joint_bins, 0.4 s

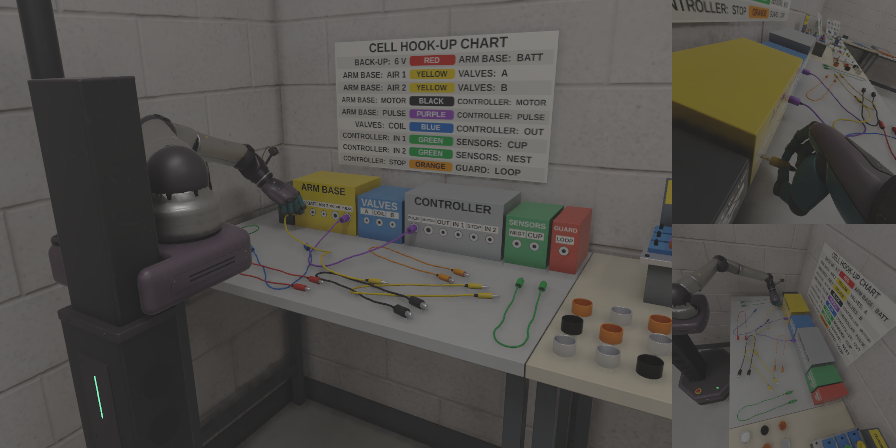R joints -57 84 -63 54 24 65 122, 668 222 49, 36 0 -93, -1 -100 0, 1, tips 17 35 106, 19 56 108, 7 45 63, -10 43 56, -22 42 50. Torso joints 694. Base. Camera -580 -784 509, 79 54 -29, 56 -83 -4

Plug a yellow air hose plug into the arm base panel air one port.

130 129 128 124 128 130 128 0 129 134 125 129 123 124 128 128 128 128 128 128 128 128 128 128 128 128 128
